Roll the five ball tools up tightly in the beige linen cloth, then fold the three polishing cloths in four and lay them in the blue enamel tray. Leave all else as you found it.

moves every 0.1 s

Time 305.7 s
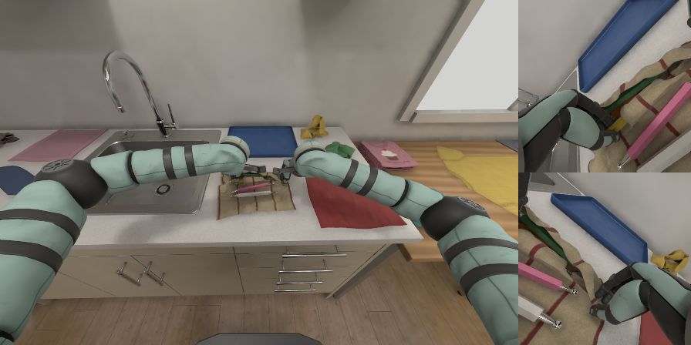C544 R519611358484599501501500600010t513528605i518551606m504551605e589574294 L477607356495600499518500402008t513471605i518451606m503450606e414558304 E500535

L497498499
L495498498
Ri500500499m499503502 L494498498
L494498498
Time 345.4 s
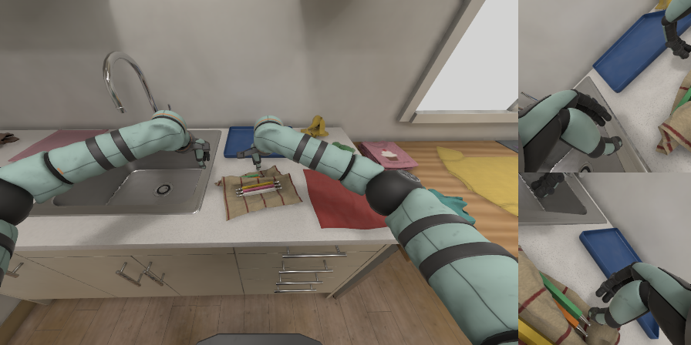C544 R495602369501600500479500598017t513524604i518552605m503555605e562566304 L451595365508600500499500400028t513480604i518439605m504438605e391555292 E500535

R492505493t500501500i500499500m501500500 Lt500503500i500499500
R492505493t500502500i500499500m500498500e494500501
R492505494t500498501i500502501m500499501 Lt500503500
R496504496t500501500i499500500m499500500
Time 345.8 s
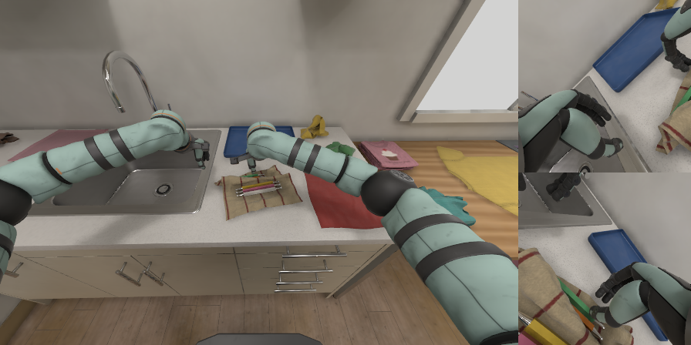C544 R491605367501600500479500598014t513526604i518551605m504553605e559566304 L451595365508600500499500400030t513482604i518439605m504439605e391555292 E500535

R499504497t500505499i500497499m500499499
R501504498t500501500i500499500m500499500
R501504499t500503500i500498500m500498500
R501503499t500498501i500503501m500500501
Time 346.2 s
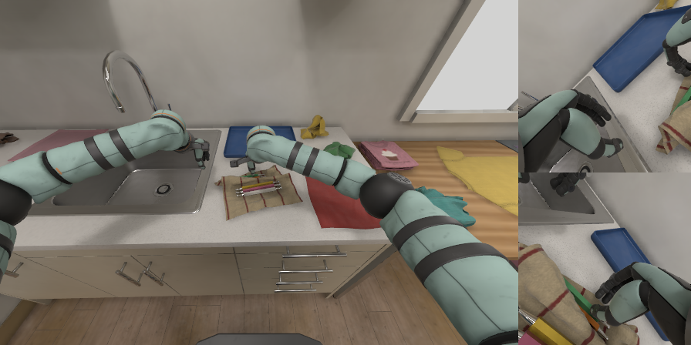C544 R491607367501600500479500598010t513528604i518550605m503552605e559568304 L451595365508600500499500400030t513482604i518439605m504439605e391555292 E500535

R501502499
R501501498
R501501498
R501500498t500499500
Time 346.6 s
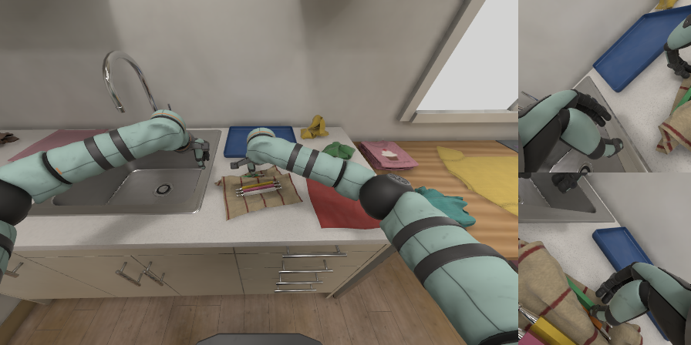C544 R491608367501600500479500598013t513527604i518553605m503553606e559568304 L451595365508600500499500400030t513482604i518439605m504439605e391555292 E500535

R501500497
R501500497
R502500497
R502501497t500497501
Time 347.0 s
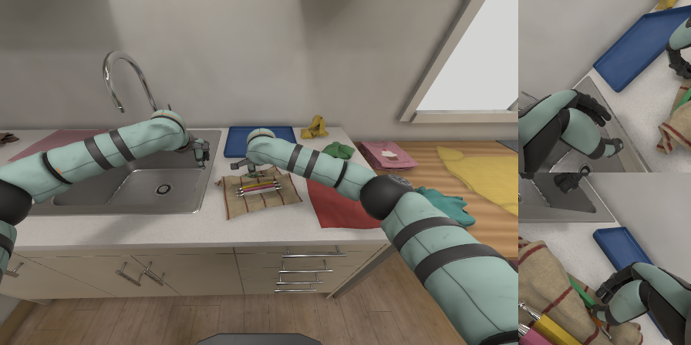C544 R491608366500600500479500598012t513528604i518553605m503553606e560569304 L451595365508600500499500400030t513482604i518439605m504439605e391555292 E500535

R501502497
R501503497
R502504498t500495501
R502505498t500493502
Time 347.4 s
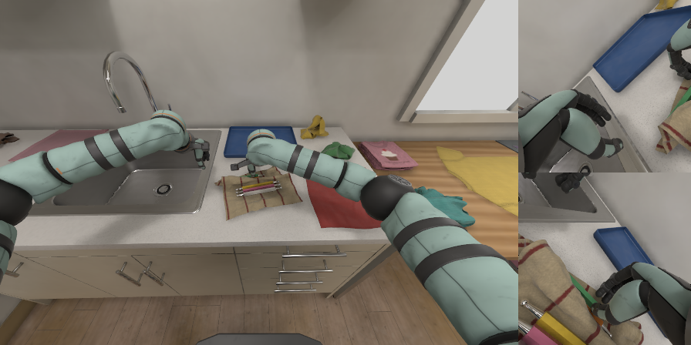C544 R491609366500600500479500598009t513531603i518553605m503553606e560569304 L451595365508600500499500400030t513482604i518439605m504439605e391555292 E500535

R502506498
R501507499t499491502
R501508499t500489502
Rt500488503
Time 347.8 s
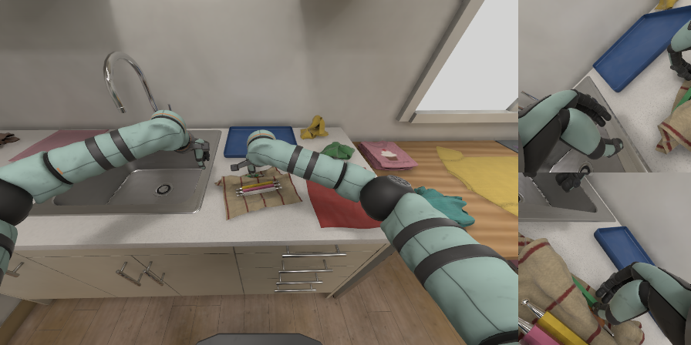C544 R491610366500600500479500598013t513527604i518553605m503553606e560569304 L451595366508600500499500400030t513482604i518439605m504439605e391555292 E500535

Rt500486503
Rt500494501
Rt500497500
Rt500500499
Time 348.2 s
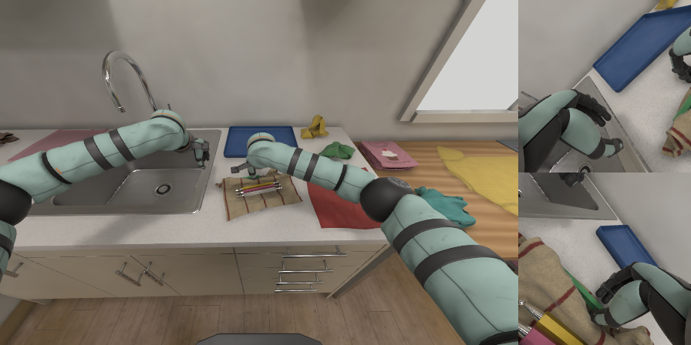C544 R491611365501600500479500598020t512520606i518553605m503553606e560570303 L451595365508600500499500400030t513482604i518439605m504439605e391555291 E500535

Rt500502500
R502499499t500503500
Rt500504500
Rt500504499
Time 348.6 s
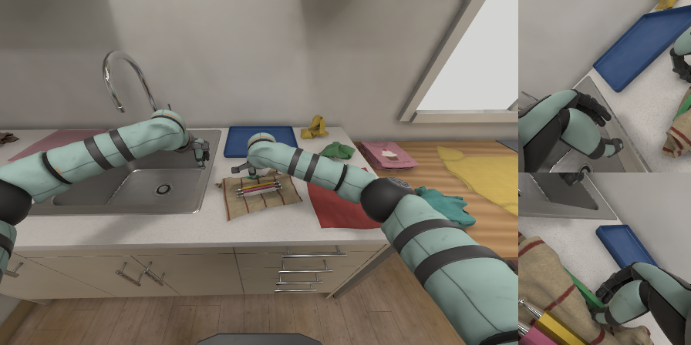C544 R491611365501600500479500598017t513523605i518553605m503553606e560570303 L451595365508600500499500400030t513482604i518439605m504439605e391555292 E500535

Rt500504499
hold
Rt500501500
hold
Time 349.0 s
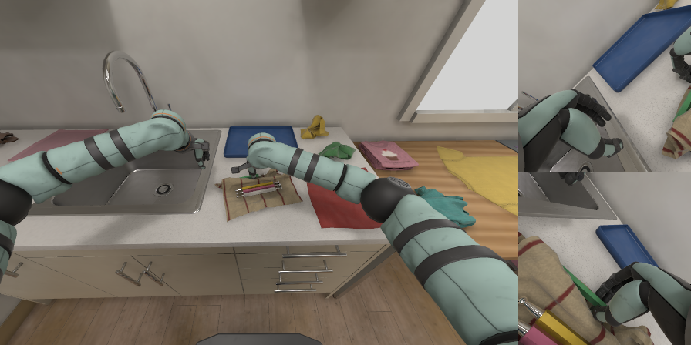C544 R491611365501600500479500598014t513526605i518553605m503553606e560570303 L451595365508600500499500400030t513482604i518439605m504439605e391555292 E500535

hold
hold
R501497499t500501500i500499500m500499500
R501496499t500503500i500497500m500496500
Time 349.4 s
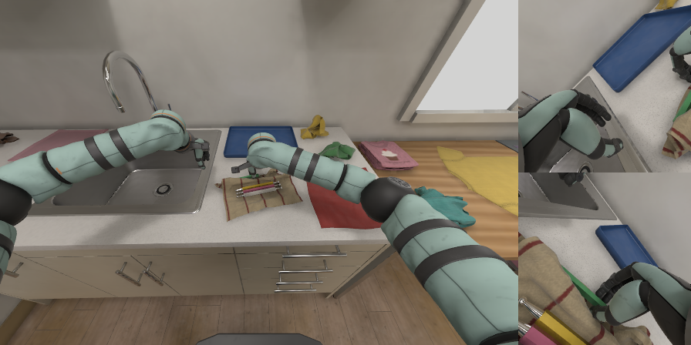C544 R491611365501600500479500598013t513526605i518552605m503552606e560570303 L451595365508600500499500400030t513482604i518439605m504439605e391555292 E500535

R501496499t500506500i500494500m500494500
Rt500502500i500494500m500496500
Rt500503499i500498499m500498499
Rt500508497i500497498m500497498
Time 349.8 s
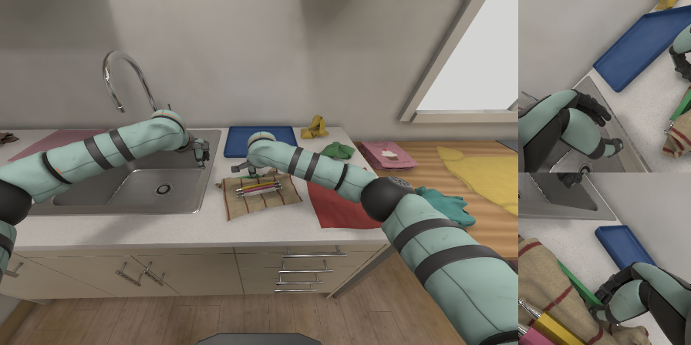C544 R491610365501600500479500598010t513526605i518549606m503549606e560570303 L451595365508600500499500400030t513482604i518439605m504439605e391555292 E500535

Rt501511497i500496498
hold
Ri499495498m501496498
Rt500507498
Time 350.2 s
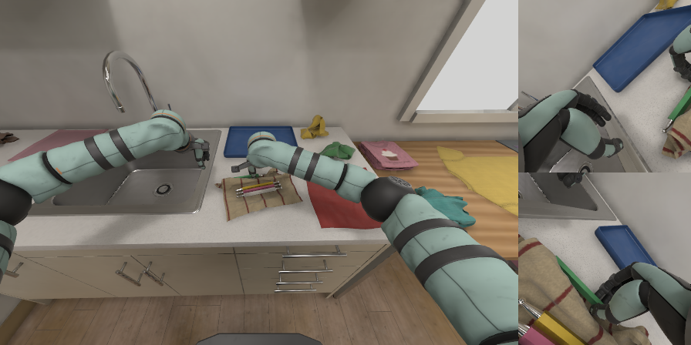C544 R491610365501600500479500598009t513528605i518549605m504550606e560570303 L451595365508600500499500400030t513482604i518439605m504439605e391555292 E500535

hold
hold
hold
R502497500
R503496503
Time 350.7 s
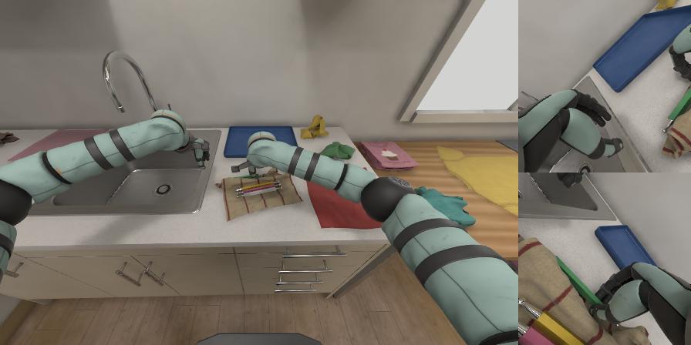C544 R492610365501600500479500598009t513528605i517549605m504549605e561570303 L451595365508600500499500400030t513482604i518439605m504439605e391555292 E500535

R503496504
R503497504
R505496504t500508497i500497499m500497499
R506496503
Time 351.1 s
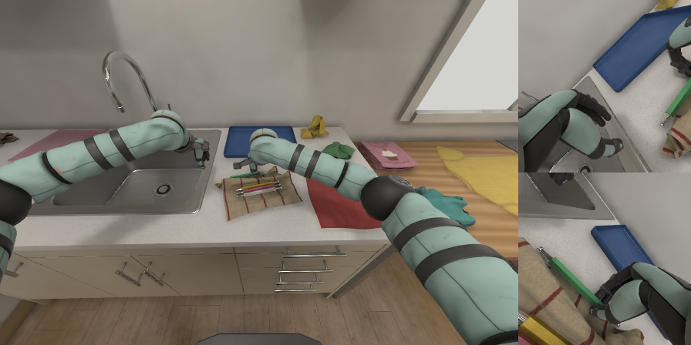C544 R493609368501600500479500598008t513528605i517549605m504549605e560569303 L451595365508600500499500400030t513482604i518439605m504439605e391555292 E500535

R507496503
R507496504
R507496504
R507497503
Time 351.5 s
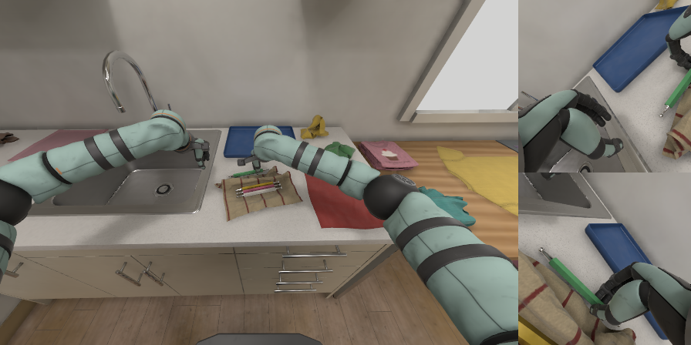C544 R496608370501600500479500598008t513528604i517549605m504549606e562568303 L451595365508600500499500400030t513482604i518439605m504439605e391555292 E500535

R506497503
R506496503
R507493501
R507491499
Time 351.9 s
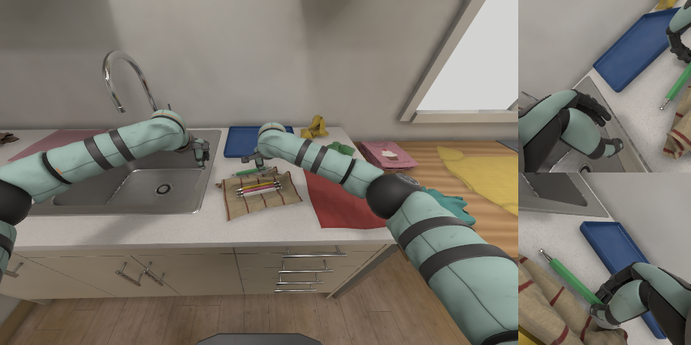C544 R498607372501600500479500598008t513529604i517549605m504549606e563568303 L451595365508600500499500400030t513482604i518439605m504439605e391555292 E500535

R507491499
R507491499
R507490498
R507490498
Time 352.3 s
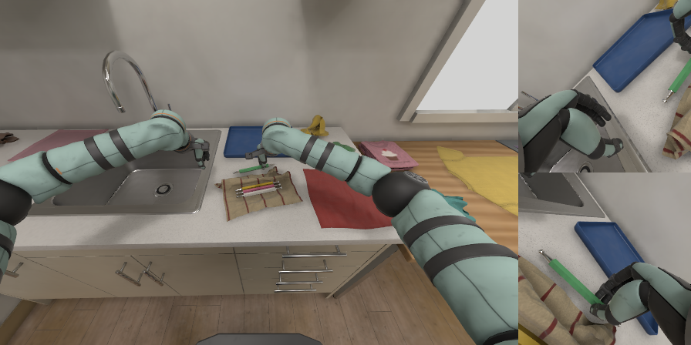C544 R501604371501600500479500598008t513529604i517549605m504550606e566566303 L451595365508600500499500400030t513482604i518439605m504439605e391555292 E500535

R507490499
R507491499
hold
R502497499
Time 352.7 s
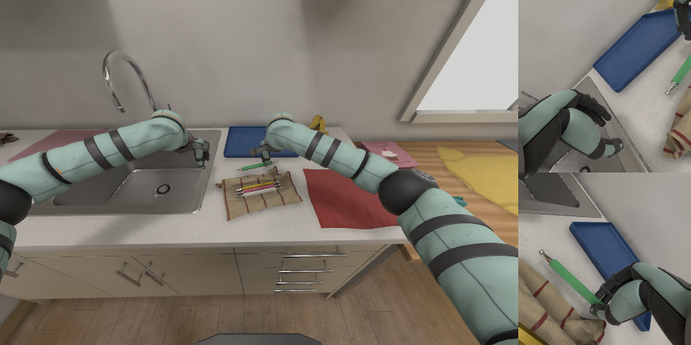C544 R503601372501600500479500598008t513529604i517549605m504550606e568565303 L451595365508600500499500400030t513482604i518439605m504439605e391555292 E500535

hold
hold
R501497495500500501500
R502496492499499503500
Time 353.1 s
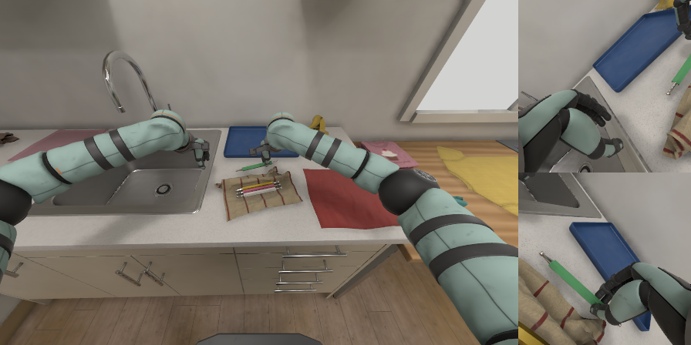C544 R503600371500600500479500598007t513529604i517549605m504549606e568565303 L451595365509600500499500400030t513482604i518439605m504439605e391555292 E500535

R502495491499498503500
R502495491499498503500
R502495491499498503500
R502496491499498503500t499504499
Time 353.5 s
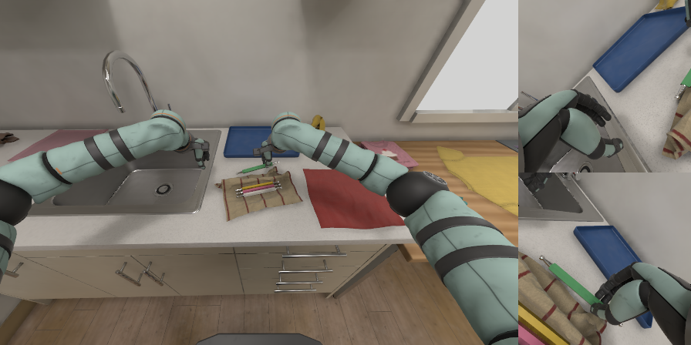C544 R504599368496600499477500597007t513530604i517549605m504549606e572565302 L451595365508600500499500400030t513482604i518439605m504439605e391555292 E500535

R502498490500498503500
R501499488500498502500
R501500486499497502500t501503500i500499500
R502500486499497502500t500497502i500502502m500499501
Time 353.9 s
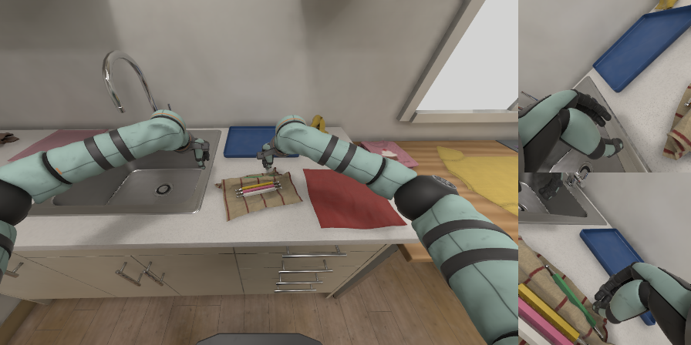C544 R504599363492600498473500596000t513534603i517546604m504546604e576567301 L451595365508600500499500400030t513482604i518439605m504439605e391555292 E500535

R501500486499498502500t500500502i500499502m500497501
R501500486499498502500t500502501i500497501m500496501
R501500487499497502500t500505500i500494500m500496500
R501500489t500505498i500495498m500498499
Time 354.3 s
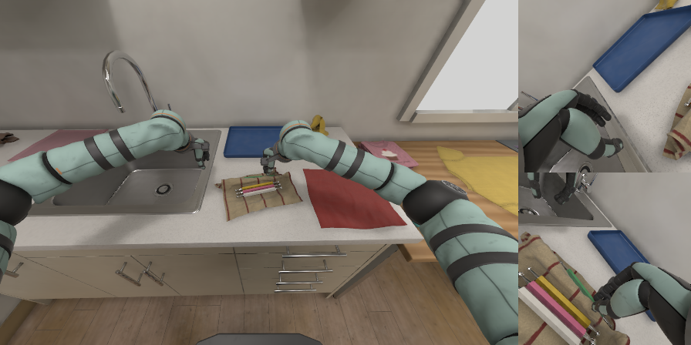C544 R504600357489599496469500595000t513534605i517545606m504543606e580569299 L451595365508600500499500400030t513482604i518439605m504439605e391555292 E500535

Rt501509497i500493497m500497498
Rt501507498m500497499
Rt501506499i500497499m500498500
R504498497500501499500t501504499i500499500m499500500 L506499492500499500500t500498500i500501500
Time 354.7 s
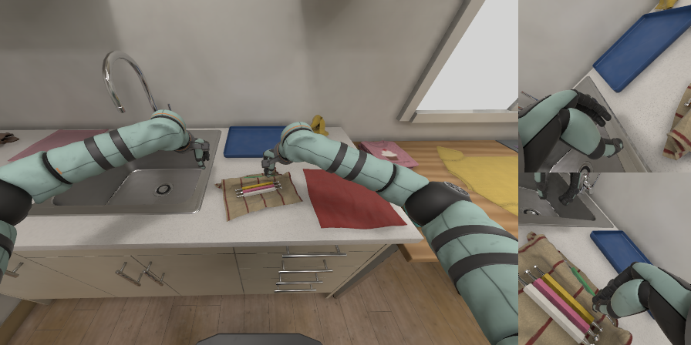C544 R504600356489599496469500595000t512534605i518540605m504541605e581569299 L451595365508600500499500400030t513482604i518439605m504439605e391555292 E500535

R510497494501503499500t501504499i500501500 L513500483500498501500t500500501i500499500
R514497492501504498500t501497499i500506500m500507500 L517501478500497501500t500499500i500502500m500502500
R514498492501504498500t501497500i500505501m500503500 L519501477500497501500t500490498i500506499m500503500
R514498493501504498500t501496500i500505500m500505500 L519501477500497501500t500496500i500502500
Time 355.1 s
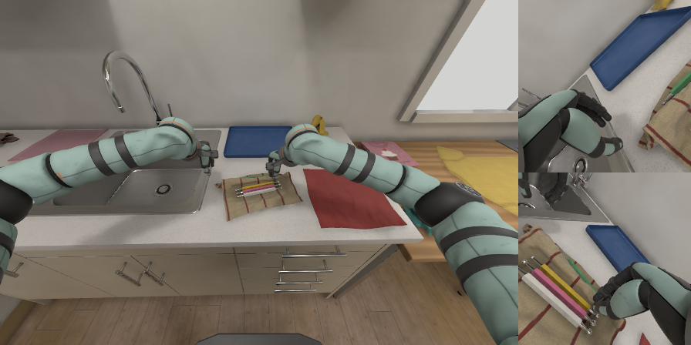C544 R509600353491600498474500596000t512533604i518545606m503546605e585568297 L457596357507600501503501400025t513479604i518441605m504441605e391554292 E500535

R514497494500504498500t500498500i500503500m500501500 L518502477500498501500t500497500i500503500m500504500
R513497493500503498500t500495500i500506499m500506500 L517502478499498501500t500499501i500502501m500504501
R513498493500504498500t500495500m500506500 L517501478499497501500i500503500m500504500
R512501492500504497500 L518504478500499502500t500498500i500501500m500501500
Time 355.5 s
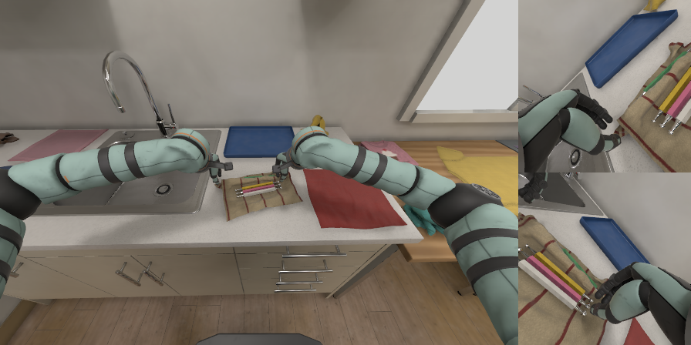C544 R515599351494600499479500598010t513528605i518550605m503551605e589567295 L465598347506600501507500400018t513475605i518445605m504445605e394554295 E500535

R510506490501503497500 L518509478500502502500t500491498i500506499m500503499
R509509489501503498500 L518511479499504502500t500499500i500502500m500501500
R508510489500503498500 L518512479499504502500t500498500m500501500
R508510490500503497500 L519511479500504502500t500504501
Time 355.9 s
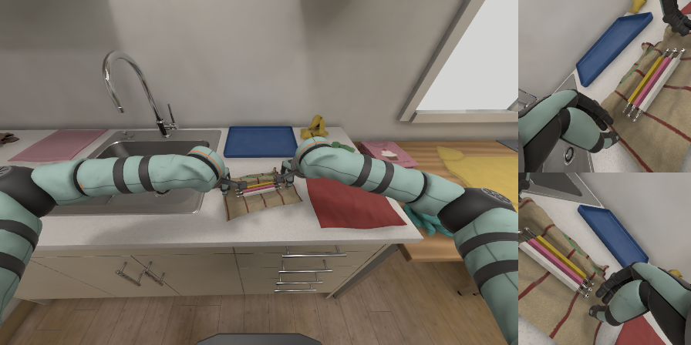C544 R519603347497600500484500599013t513526605i518552605m503553605e593568293 L473603338503600500503500400012t513472604i518448605m504447605e399556297 E500535

R509510490500503498500 L518511479500504503500t500502500
R506509492500502499500 L513510485t500502500
R502507496 L505508494
R500507498 L500507498
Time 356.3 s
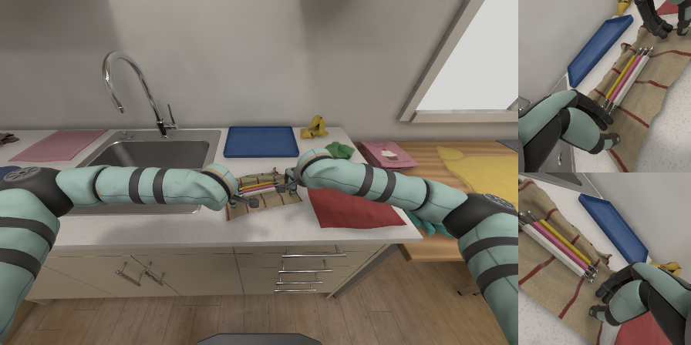C544 R522608344499600500487500599013t513526605i518552605m503553605e594570292 L478608332500600501500501400014t513474604i518447605m504447605e403558300 E500535

R499507499 L499507499
R499505499 L499506499
R500503499 L500504499
R500502499 L500502499
